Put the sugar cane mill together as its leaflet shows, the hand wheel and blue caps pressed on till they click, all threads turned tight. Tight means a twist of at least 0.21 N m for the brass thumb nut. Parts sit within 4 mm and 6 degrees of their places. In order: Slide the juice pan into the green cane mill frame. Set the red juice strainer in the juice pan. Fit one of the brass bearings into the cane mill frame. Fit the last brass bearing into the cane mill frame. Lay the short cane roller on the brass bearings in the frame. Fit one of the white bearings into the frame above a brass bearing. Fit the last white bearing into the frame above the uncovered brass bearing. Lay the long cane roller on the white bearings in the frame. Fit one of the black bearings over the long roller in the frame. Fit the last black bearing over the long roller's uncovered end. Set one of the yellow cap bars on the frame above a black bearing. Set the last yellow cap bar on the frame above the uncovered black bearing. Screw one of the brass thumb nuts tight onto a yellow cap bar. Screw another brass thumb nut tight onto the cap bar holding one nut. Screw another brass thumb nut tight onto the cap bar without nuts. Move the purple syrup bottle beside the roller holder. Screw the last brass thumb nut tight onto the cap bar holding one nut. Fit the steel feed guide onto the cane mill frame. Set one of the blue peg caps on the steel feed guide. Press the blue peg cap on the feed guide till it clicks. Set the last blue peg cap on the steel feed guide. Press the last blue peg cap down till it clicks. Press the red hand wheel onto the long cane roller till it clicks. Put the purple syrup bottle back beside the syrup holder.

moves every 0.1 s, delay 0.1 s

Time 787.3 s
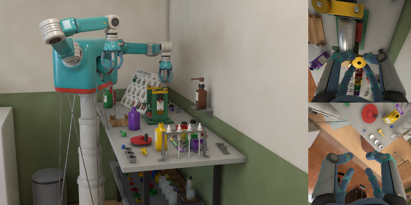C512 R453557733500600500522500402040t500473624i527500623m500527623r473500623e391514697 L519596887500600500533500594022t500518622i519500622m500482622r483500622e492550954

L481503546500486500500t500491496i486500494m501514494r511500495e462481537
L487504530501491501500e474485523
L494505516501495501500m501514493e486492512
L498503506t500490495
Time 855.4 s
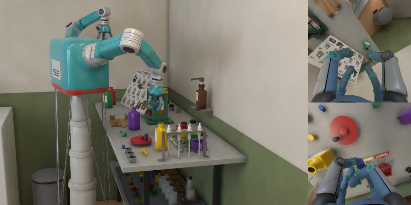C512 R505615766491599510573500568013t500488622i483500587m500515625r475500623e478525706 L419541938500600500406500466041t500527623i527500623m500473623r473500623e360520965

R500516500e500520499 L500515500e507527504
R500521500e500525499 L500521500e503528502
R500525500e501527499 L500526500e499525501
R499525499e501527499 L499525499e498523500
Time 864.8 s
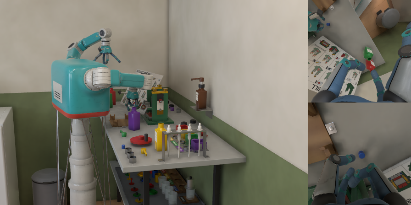C512 R466646897491599510573500568031t500479623i483500587m500523623r475500623e494589820 L422579937500600498413500450126t500597607i493500611m500402606r452500624e362555966

R515468452499500499500e532482461 L521538484494457501500
R516466448498500499500 L523540484494454502500
R516466448498499499500 L523540484494453503500
R515466448498499499500 L522540483494453503500
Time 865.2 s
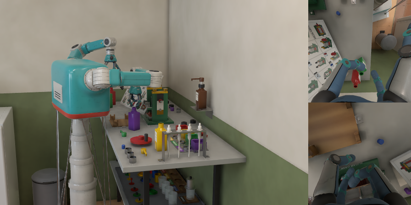C512 R473633876493599509573500568031t500479623i483500587m500523623r475500623e506581802 L432596930501600491461492408126t500601603i493500611m500401606r452500624e370561968

R515466448498500499500 L522540483494453504500
R516466449498500499500 L522539483493453505500
R516467449498500499500 L523539484493453506500
R515467449498500499500 L523540484493454507500
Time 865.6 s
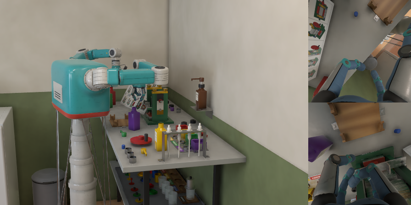C512 R480619854495600507573499568031t500479623i483500587m500523623r475500623e513573781 L442614923504598483530483406126t500601603i493500611m500401606r452500624e379569969

R515466449498500499500 L522540483493454508500
R516466448498500499500 L522539483493453509500
R516466448498500499500 L523540484492453510500
R515467449498500499500e489479447 L523539484492455511500
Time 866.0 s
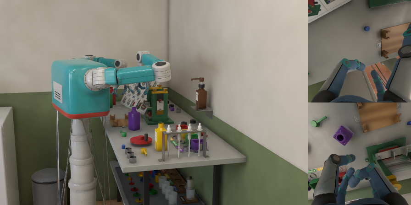C512 R487605831496600505573500568031t500479623i483500587m500523623r475500623e512565759 L452632916505597475584482449126t500601603i493500611m500401606r452500624e389581968

R515466449498500499500 L522538484492456511500
R516466449498500499500 L520535485493460511500
R516467449498500499500 L515527489495469509500
R515467449498500499500 L510517493496480506500
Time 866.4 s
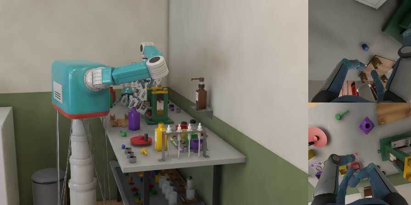C512 R495591809498600503573500568031t500479623i483500587m500523623r475500623e504557736 L462649909507595468600496509126t500601603i493500611m500401606r452500624e397591964

R514467450498500499500 L504508496498490503500
R513470454498500499500 L501501499
R511477464
R507485477 L500498500500500499500
